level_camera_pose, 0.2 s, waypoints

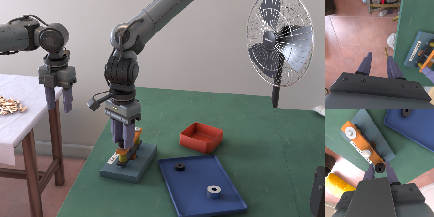R -94 596 1063, 0 100 0, 73 0 -68, 34. L -290 549 1178, 0 100 0, 96 0 -29, 44. Base. Camera 702, 1 42 91, 100 -3 0
R476649516500600500573500432034 L428637545500600500596500471044 B500500500

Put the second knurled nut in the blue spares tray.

R477649516500600500540500408034
